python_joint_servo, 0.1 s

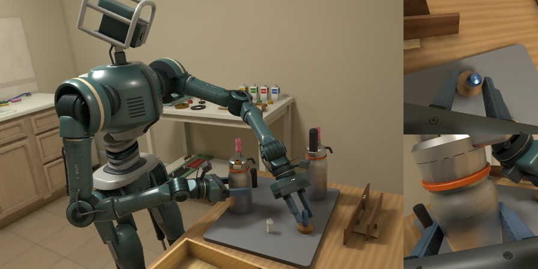R joints 2 16 -36 107 -138 21 -28, 450 34 104, 66 74 -16, 75 -66 0, 74. L joints 73 11 -98 56 -118 36 31, 665 6 61, 55 -31 -77, -48 -88 2, 36. Torso joints 474. Base. Camera 909 -864 631, -52 79 -32, 85 53 -9
right.servo_j([0.035, 0.278, -0.624, 1.872, -2.410, 0.364, -0.485])
right.gripper.move(0.074)
left.servo_j([1.277, 0.188, -1.702, 0.977, -2.053, 0.626, 0.550])
left.gripper.move(0.036)
torso.move(0.474)
base.move(0.000, 0.000, 0.000)

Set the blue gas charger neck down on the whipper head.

right.servo_j([0.035, 0.277, -0.622, 1.871, -2.411, 0.368, -0.483])
right.gripper.move(0.066)
left.servo_j([1.279, 0.184, -1.699, 0.975, -2.046, 0.631, 0.546])
